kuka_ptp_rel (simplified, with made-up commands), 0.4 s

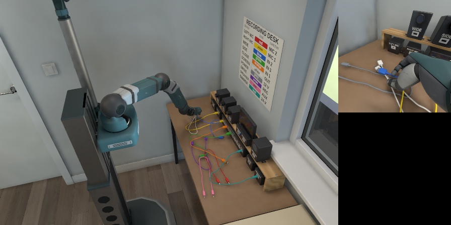R joints -39 91 64 -23 46, 570 460 46, -3 53 -85, 100 7 0, 5, tips 16 33 123, 16 62 124, 6 43 73. Torso joints 804. Base. Camera 181 -996 1219, 11 79 -60, 98 -20 -9

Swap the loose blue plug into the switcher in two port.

PTP_REL {A1 -0.02, A2 -0.65, A3 1.44, A4 -0.98, A5 0.06}
GRIP(17.3)
